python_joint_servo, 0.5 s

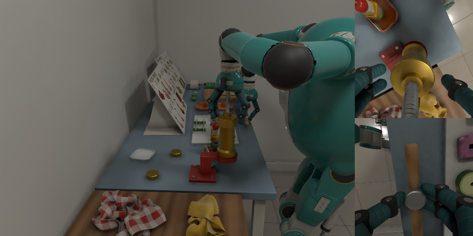R joints 68 65 -82 135 66 -77 78, 286 -190 48, 1 -1 -100, 99 16 1, 18, tips 0 -18 144, 12 17 146, -12 16 146. L joints 65 84 -45 135 -83 93 -136, 318 265 219, 3 1 -100, -92 40 -2, 75, tips 0 47 145, 12 -46 146, -12 -46 146. Torso joints 484. Base. Camera 211 1127 544, 28 -89 -35, -96 -29 -4
right.servo_j([1.183, 1.136, -1.424, 2.360, 1.159, -1.348, 1.367])
right.gripper.move(0.018)
right.move_thumb(0.000, -0.018, 0.144)
right.move_index(0.012, 0.017, 0.146)
right.move_middle(-0.012, 0.016, 0.146)
left.servo_j([1.138, 1.464, -0.791, 2.361, -1.451, 1.623, -2.372])
left.gripper.move(0.075)
left.move_thumb(0.000, 0.047, 0.145)
left.move_index(0.012, -0.046, 0.146)
left.move_middle(-0.012, -0.046, 0.146)
torso.move(0.484)
base.move(0.000, 0.000, 0.000)

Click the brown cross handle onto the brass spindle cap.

right.servo_j([1.412, 0.964, -1.287, 2.360, 1.441, -1.509, 1.524])
right.gripper.move(0.003)
right.move_thumb(0.000, 0.004, 0.134)
right.move_index(0.012, -0.002, 0.139)
right.move_middle(-0.012, -0.002, 0.139)
left.servo_j([1.139, 1.463, -0.792, 2.362, -1.449, 1.624, -2.369])
left.gripper.move(0.076)
left.move_index(0.012, -0.047, 0.146)
